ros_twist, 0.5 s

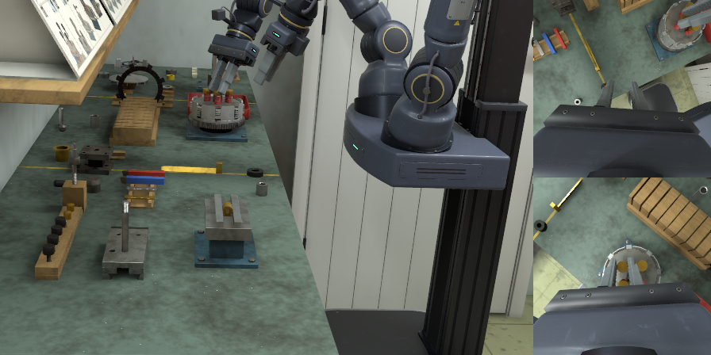R 509 15 117, 36 35 -86, 70 -72 0, 20. L 429 237 194, 36 -22 -91, -51 -86 1, 30. Base. Camera 606 1759 507, -12 -94 -33, -99 11 7

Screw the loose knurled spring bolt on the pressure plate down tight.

right_twist: {linear: {x: 0.001, y: 0.001, z: -0.001}, angular: {x: -0.13, y: 0.07, z: 0.44}}
right_gripper: {position: 0.035}
left_twist: {linear: {x: -0.001, y: 0.000, z: 0.000}, angular: {x: 0.00, y: 0.00, z: 0.00}}
left_gripper: {position: 0.030}
cmd_vel: {linear: {x: 0.000, y: 0.000}, angular: {z: 0.000}}
